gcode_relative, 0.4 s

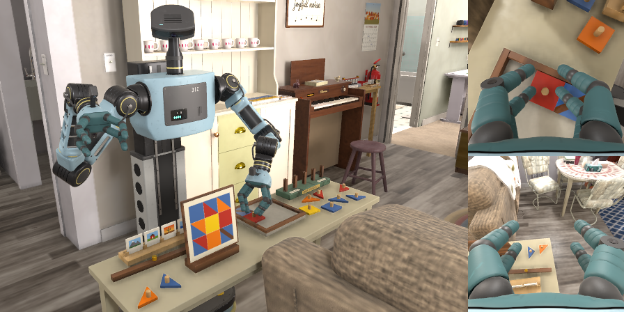R 412 -456 1138, 90 -13 -40, -13 -99 3, 74, tips 19 -44 131, 19 46 132, -19 46 132, -19 -46 132. L 478 -11 834, 21 -51 -83, -93 -37 0, 30, tips 19 23 131, 19 -23 131, -19 -23 131, -19 23 131. Base. Camera 1298 -841 1407, -70 64 -31, 68 74 0

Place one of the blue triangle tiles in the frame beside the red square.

T1 G91 G1 X27.4 Y9.8 Z-45.7 A0.5 B6.0 C1.3 S41.0
T1 M100 (thumb) 0.0 14.7 0.1
T1 M100 (index) 0.0 -12.5 0.1
T1 M100 (middle) 0.0 -12.5 0.1
T1 M100 (ring) 0.0 12.5 0.1
T2 G91 G1 X4.1 Y24.1 Z36.6 A1.1 B0.5 C8.3 S30.4
